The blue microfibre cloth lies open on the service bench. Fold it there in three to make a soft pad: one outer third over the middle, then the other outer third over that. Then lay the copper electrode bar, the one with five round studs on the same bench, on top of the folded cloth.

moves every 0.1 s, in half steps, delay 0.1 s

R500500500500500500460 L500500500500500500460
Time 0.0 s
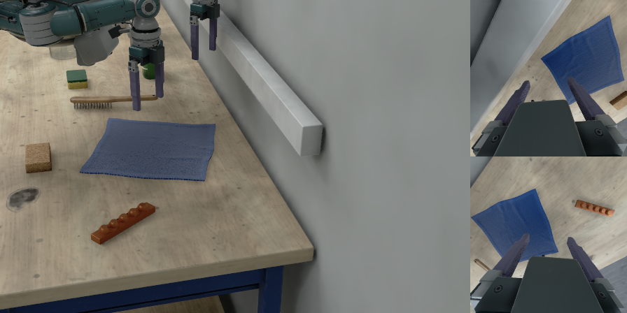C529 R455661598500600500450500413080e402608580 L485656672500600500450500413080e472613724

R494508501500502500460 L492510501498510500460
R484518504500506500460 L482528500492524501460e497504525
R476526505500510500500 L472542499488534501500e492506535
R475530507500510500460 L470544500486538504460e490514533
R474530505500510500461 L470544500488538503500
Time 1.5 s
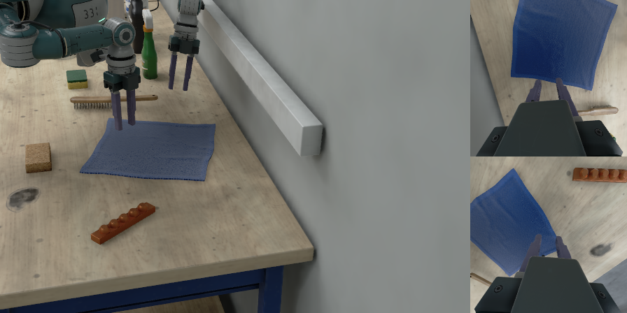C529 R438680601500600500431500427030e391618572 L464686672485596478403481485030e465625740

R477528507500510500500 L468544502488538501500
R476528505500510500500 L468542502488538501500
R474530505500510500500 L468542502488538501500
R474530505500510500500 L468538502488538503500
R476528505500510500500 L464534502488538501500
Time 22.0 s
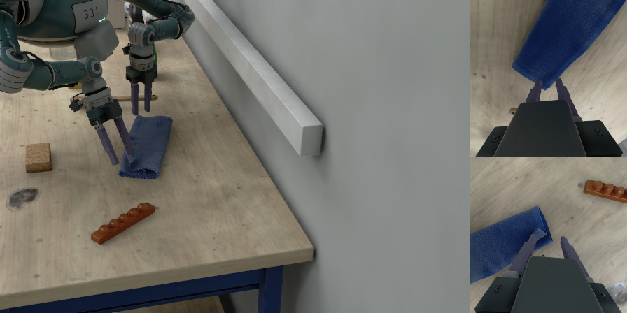C529 R437702601534591478446500416055e384631572 L440701670496600505424500435030e464646718

R507480455500540500500 L534472450487500489500
R505482453500540502500 L536472447486500488500
R505482455500538500500 L536472447486500488500
R507482455500538500500 L536474447486500488500
R505482453498538500500 L534474450486500488500
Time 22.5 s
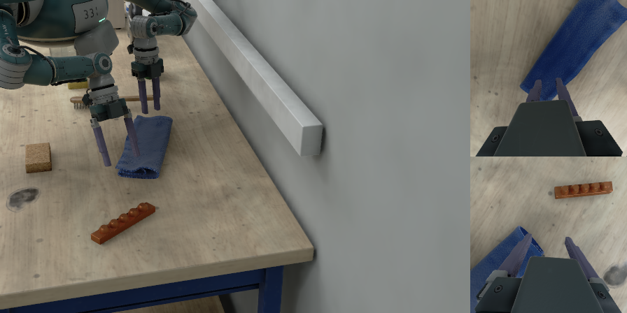C529 R439696589524592468419500441070e385628571 L450693655507599492424500435030e466642710

R507482453500538500500 L536472447486500488500
R505482455500538500500 L534472450487500489500
R505482455500538500500 L534472448485500490500
R505480457498538500500 L534472448484500488500
R505482455498538500500 L534472448486500488500
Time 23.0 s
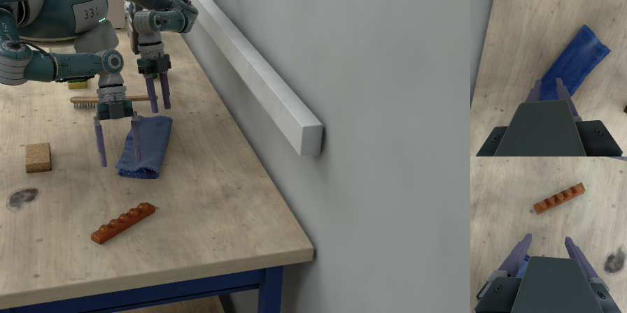C529 R440692578513592462405500468070e386627571 L458687644515597482424500435030e467640706

R505482457500538500500 L534472450486500488500e506480479
R505482455500538500500 L536472447486500488500
R505482457500538500500 L536472449486500488500
R505482457500538500500 L534470450487500489500
R505482457500538500500 L534470450484500488500
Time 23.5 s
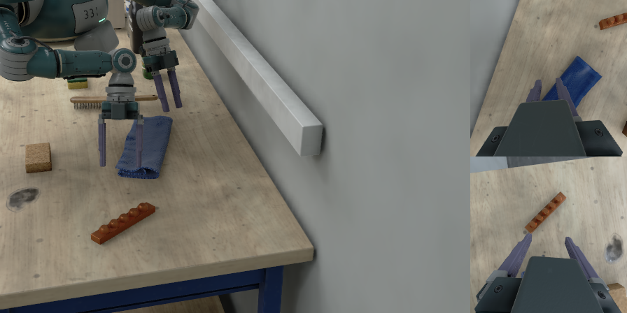C529 R441687567499592460400500502070e390625573 L467680630526592471424500435030e468635700

R505482457498538498500 L534472448484500488500
R505482457498538500500 L534472448486500488500
R505482457498538500500 L534470450486500488500
R507480457500538500500 L534470450486500488500
R505482459500538498500 L534470450487500489500
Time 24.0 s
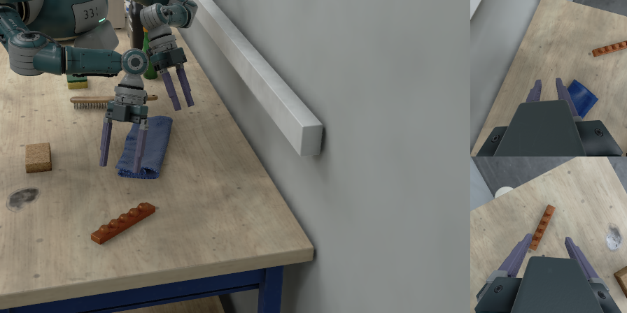C529 R442683556485592463406499535070e396623576 L476672617535585460424500434030e467633694

R505482457500538500500 L534470448485500490500
R505484461498536500500 L531472452487502489500
R503488475498524500500 L521482471491500491500
L509492489
hold
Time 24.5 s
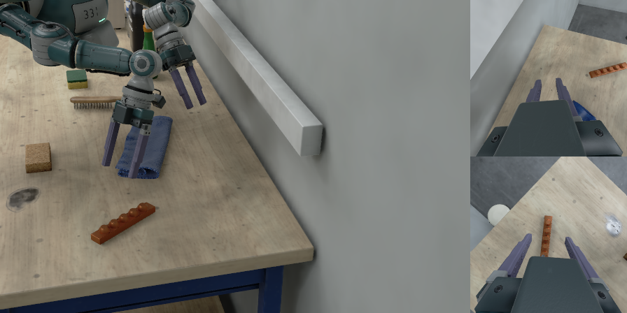C529 R443679547475592469421499562070e406620583 L483665606542577451424500435030e466631689

hold
L500500500
R500502498 L500502500
R500510498e498508498 L500510500e502504502
R500524500e498524498 L498524500e502520502
R500540500e498540498 L498540500e500538500
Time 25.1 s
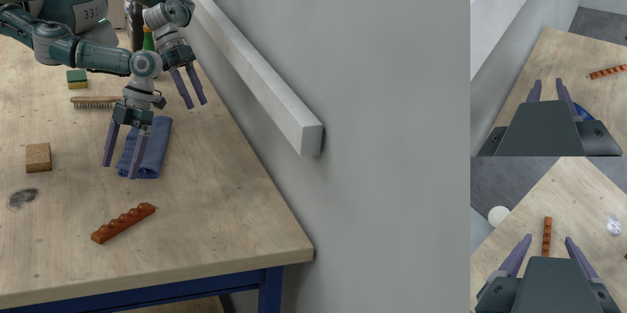C529 R443679546475591469422500562070e406620583 L484666606542576451424500435030e466631689

R500552502e500550500 L500552500e498550500
R500560500e500554502 L500560500e498554502
R500558500e500554500 L500558500e498554502
R500552500e498550500 L500552500e500552502
R500546500e498548498 L500546500e500548500
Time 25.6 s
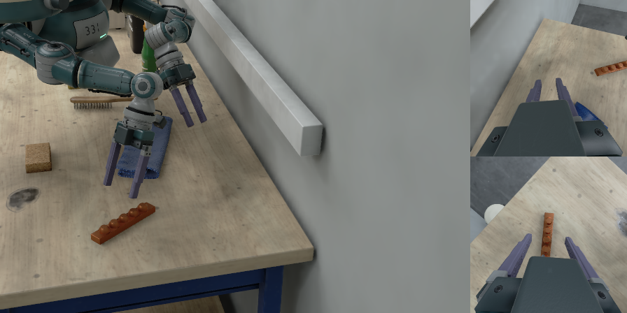C529 R443693547475591469422500562070e406633583 L483679606542576451424500435030e466643689

R500540500e498544498 L500540500e500544500
R500530500e498538496 L500530500e502536500
Le502518500
hold
R502500500
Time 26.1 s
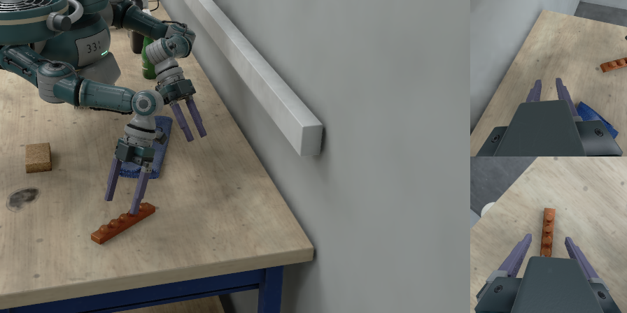C529 R443701547475591468422500562070e406643583 L483688606542577451424500435030e466653689

hold
hold
L500502500
R500514498
R500540496500502498500
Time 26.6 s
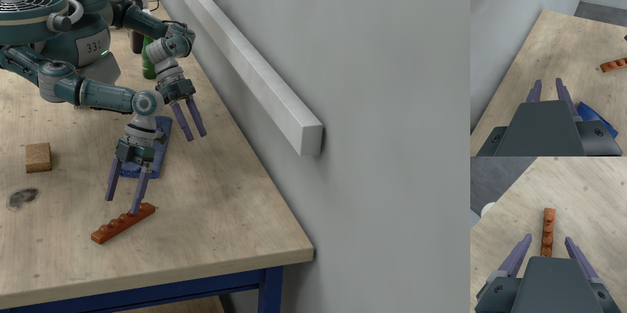C529 R443702546475591469422500562070e406643584 L484688606542576451424500435030e466652689

R500556496
R500556498500502500500
R500538498
R500518500
hold
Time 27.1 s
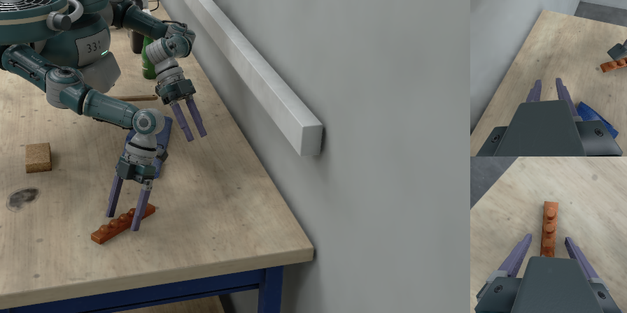C529 R443712546474592469423500563070e409647587 L484688606542576451424500435030e466652689

hold
R500500500498500500460
R500500500500500500460
R500500498500500500460
R500500500500500500460
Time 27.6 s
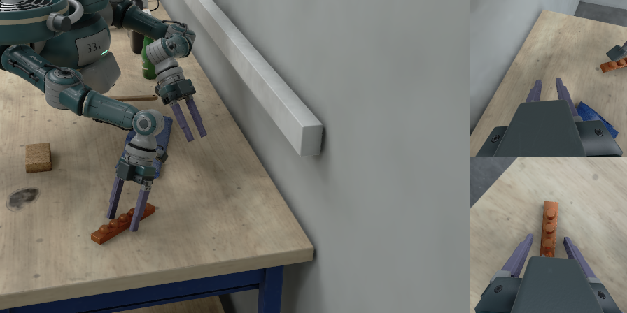C529 R443713546474591469422500563055e409648587 L484688606542576451424500435030e466652689

R500500500500500500460
R500500500500500500460
R500500500500500500463
hold
hold
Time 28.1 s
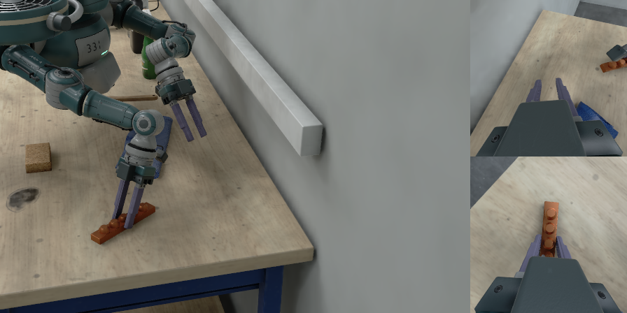C529 R443713546474591468422500563030e409648587 L484688606542576451424500435030e466652689

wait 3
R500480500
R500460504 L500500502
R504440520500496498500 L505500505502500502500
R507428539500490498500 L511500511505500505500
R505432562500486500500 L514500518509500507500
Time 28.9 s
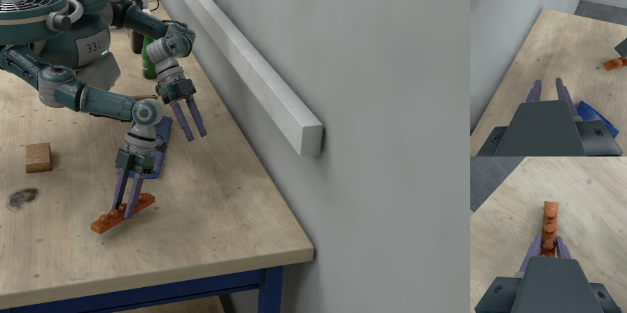C529 R443706549476592468421500561030e406645584 L484688607541577452424500435030e466652689

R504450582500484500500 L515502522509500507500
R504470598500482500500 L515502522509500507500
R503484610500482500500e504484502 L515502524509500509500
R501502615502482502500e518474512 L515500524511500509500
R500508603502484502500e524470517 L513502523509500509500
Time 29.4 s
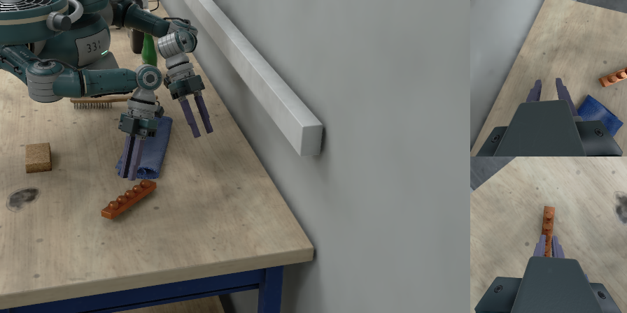C529 R444696571481591464413502549008e401640579 L488688612536584458424500435030e468650691

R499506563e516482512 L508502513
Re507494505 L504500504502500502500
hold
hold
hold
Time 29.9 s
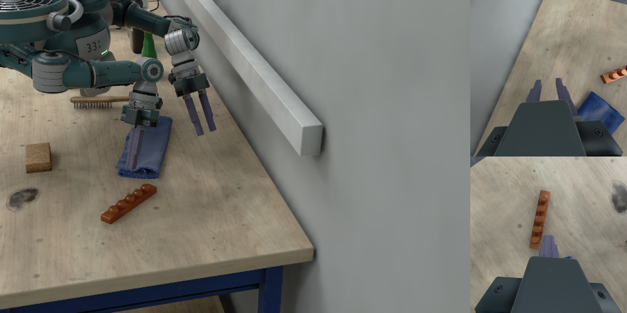C529 R444697582483591463410501544000e404636581 L489688615533586462424500435030e468649692

R498506486506504497540 L500500498504514502500
R498512470509508495540 L498500498508528503500
R497514460513510492540 L498500496509536505500
R498514462513508492540 L498502498511538505500
R498512464511508493540 L498500498511536505500
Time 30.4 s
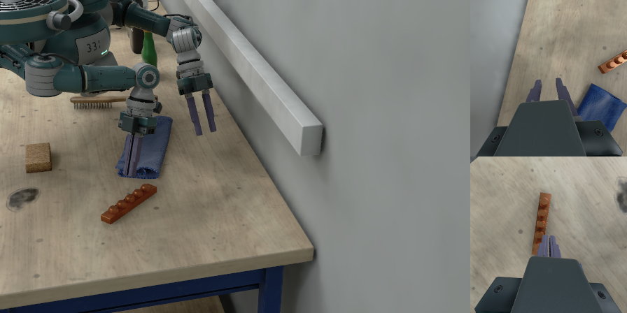C529 R444699576484594471413501549007e401637578 L489689614523589461413501450030e469648692

R498510468511508495540 L498500498510536503500
R499508472509508495540 L498500498508536503500
R499506474507506495540 L498500500509536505500
R499504478507504495500 L498498500509534505500
R498502482506504497500 L498500500508528503500
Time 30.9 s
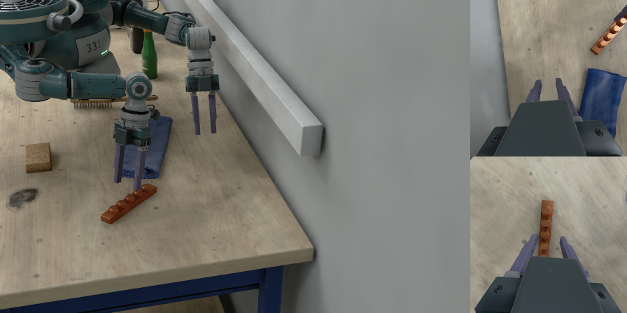C529 R443702568488597481416500554057e396639575 L488689614506593464402500482030e467644687

R499502488504502498500 L498500500506518501500
hold
hold
hold
R503526494
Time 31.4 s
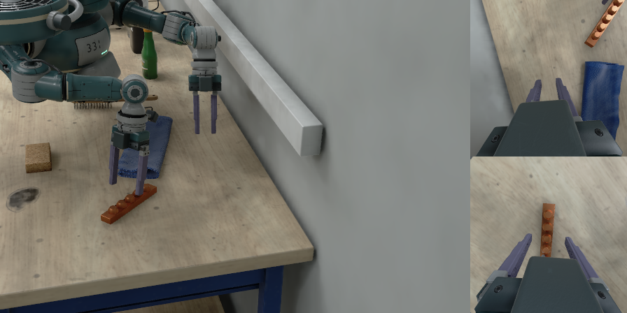C529 R443702567489598483417500555070e395639574 L488689614503594466400500490030e466643685

R505550487
R503558490500498500500
R500546496500498500500
R500528500
hold
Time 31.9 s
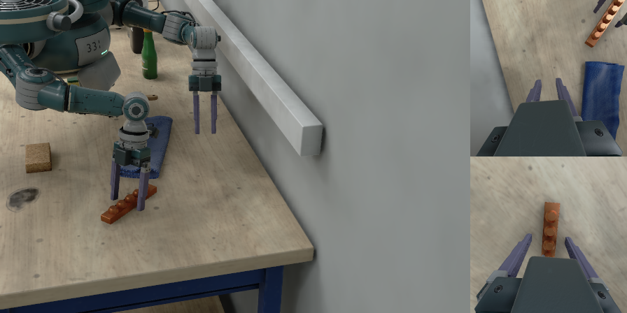C529 R444713565489598483416500554070e396643575 L488689614503594466400500490030e466643685

hold
R500500500500500500460
R500500500500500500460
R500500500500500500460
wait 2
R500500500500500500460
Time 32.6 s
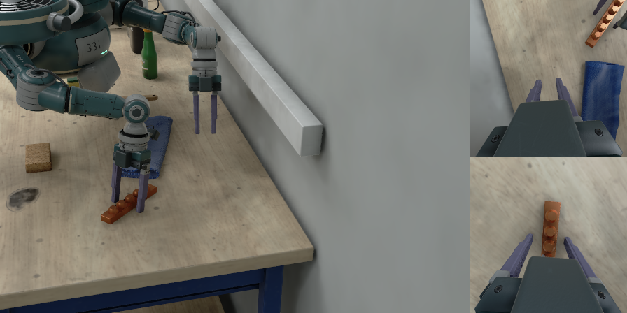C529 R444713565489598483416500554061e396644576 L488689614503594466400500490030e467643685

R500500500500500500460
R500500500500500500460
R500500500500500500466
hold
hold
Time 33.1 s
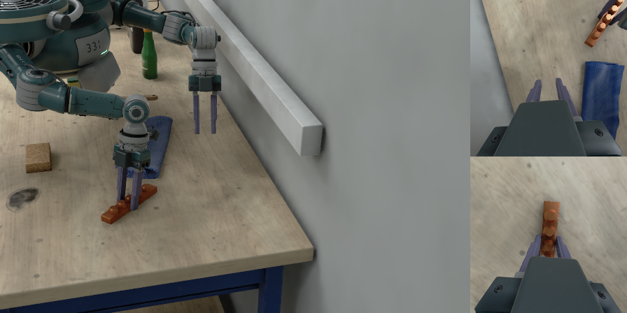C529 R444713565488598483416500554030e396644575 L488689614503594466400500490030e467643685

hold
R502480500
R502458504
R503432524500494498500
R504418552500488500500
R503430578500484500500
R505454594500482500500
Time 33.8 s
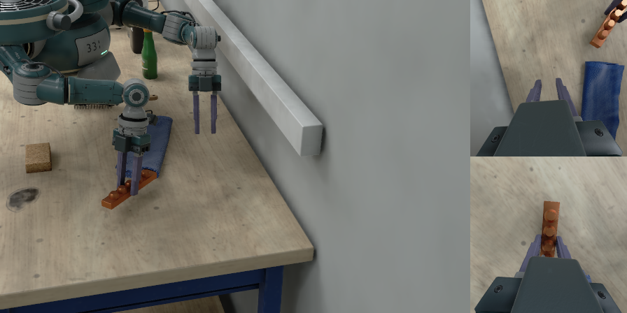C529 R444701572489598482413500550030e396638575 L488689614503594466400500490030e467643685

R504478600500482500500
R504488604502484500500
R504494604502484500500
R504494604502484500500
R502494604502484500500
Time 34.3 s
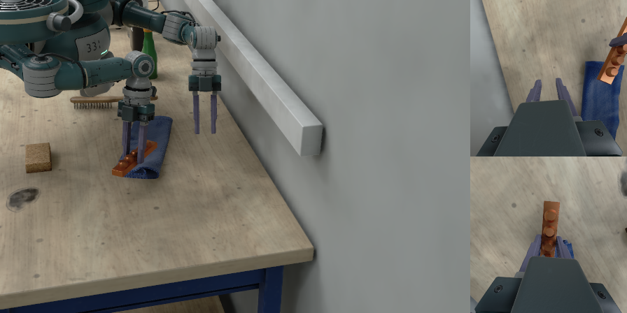C529 R444698595492598480408500538030e401637579 L488689614503594466400500490030e466643685

R502494602502484500500
R502496602500484500500
R504496604500484500500
R504502602502484500500
R503510592502486500500
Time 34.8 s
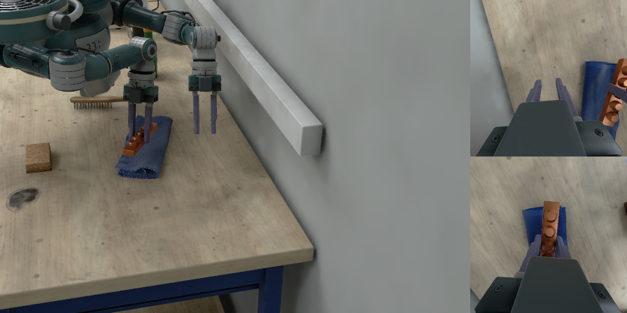C529 R445698621495598479403500525030e413638591 L488689614503594466400500490030e466643685

R503520574502488500500
R502522554500490500500
R503512528
hold
hold
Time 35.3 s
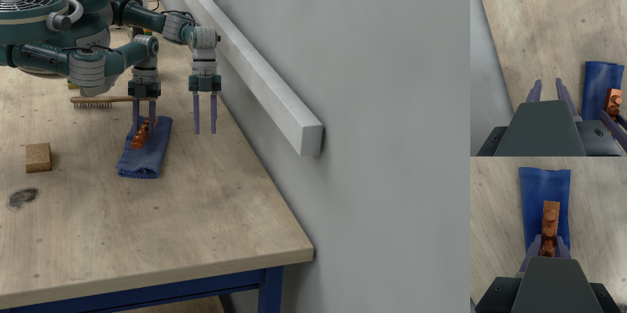C529 R445703638497598479401500515030e419641603 L488689614503594466400500490030e466643685

R502494498502500500500
hold
hold
R500506500
R500518500
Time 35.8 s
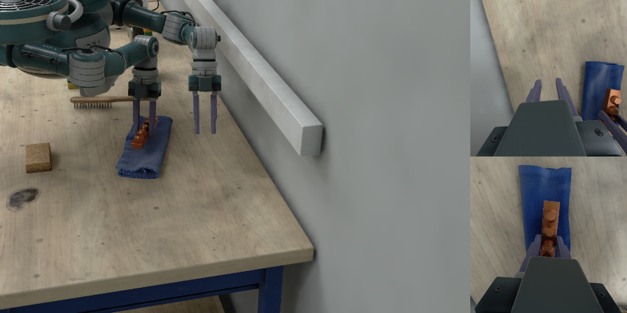C529 R445703638497598480401500515030e419641603 L488689614503594466400500490030e467643685

R500524500
R502522502
R502516502
R502510500
R500502500
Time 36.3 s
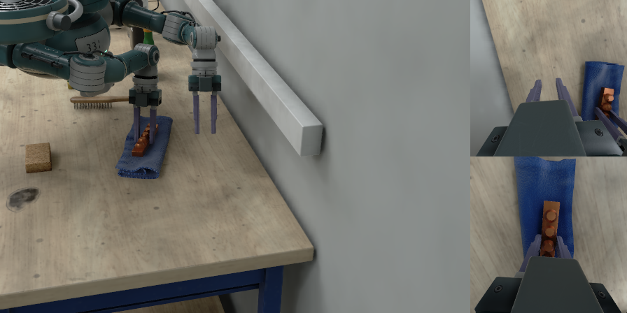C529 R445710638497598479401500515030e419645603 L488689614503594466400500490030e466643685

hold
hold
R500494500
hold
hold
hold
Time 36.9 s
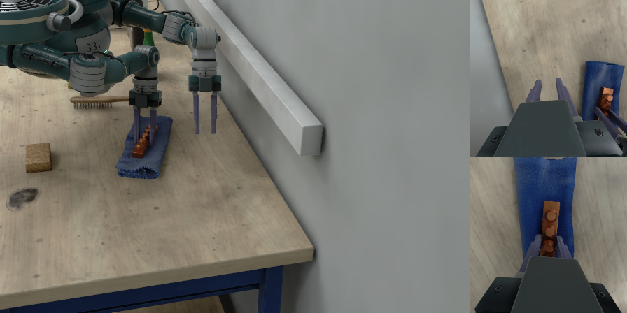C529 R445710638497598480401500515030e419645603 L488689614503594466400500490030e466643685

hold
R500494500
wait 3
R502500500500500500524
hold
R500500500
hold
hold
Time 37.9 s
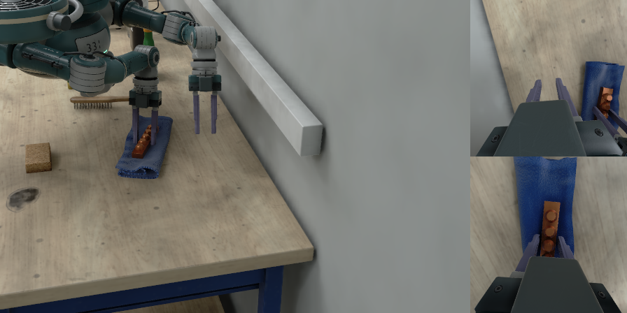C529 R446710638497598479401500515042e419645603 L488689614503594466400500490030e467643685

R500500500
R500494500
R500480500
R500460500
R500438498e504458500
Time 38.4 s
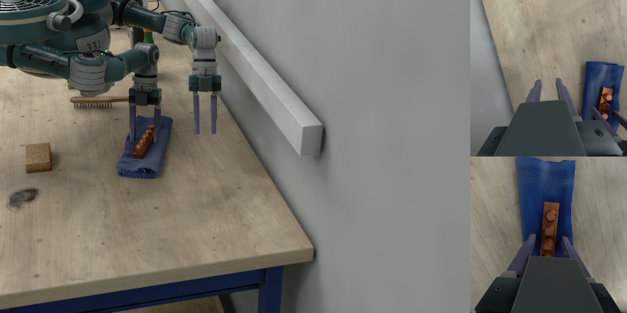C529 R445707638497598480401500515054e419644603 L488689614503594466400500490030e467643685

R500418500e502436498 Le500500500
R500402500e500424502
R500408500e498442504
R500442500e498472502
hold
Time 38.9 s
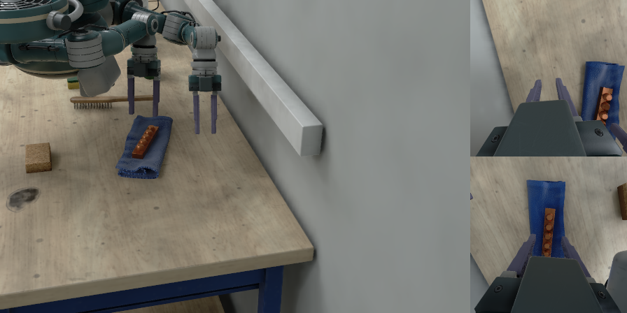C529 R446686638497598480401500515054e419629603 L488689614503594466400500490030e467643685

hold
hold
hold
hold
hold
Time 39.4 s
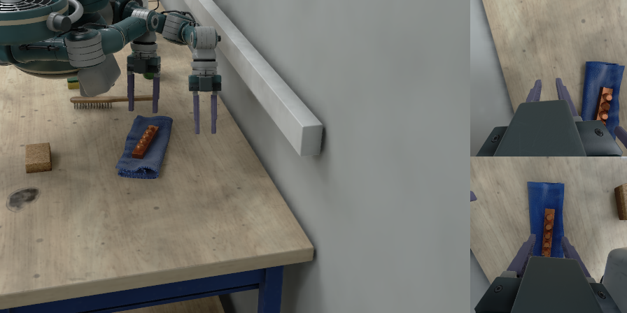C529 R446685638497598480401500515054e419629603 L488689614503594466400500490030e467643685

hold
hold
hold
hold
hold
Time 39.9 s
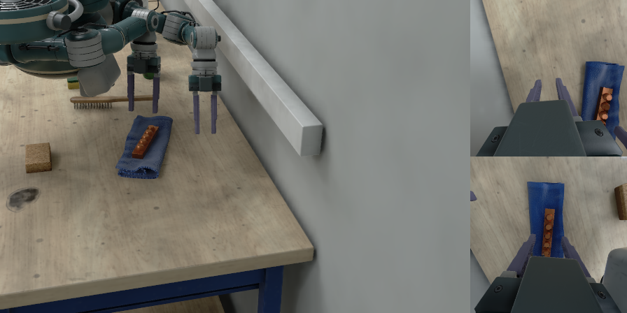C529 R446686638497598480401500515054e419629603 L488689614503594466400500490030e467643685

done
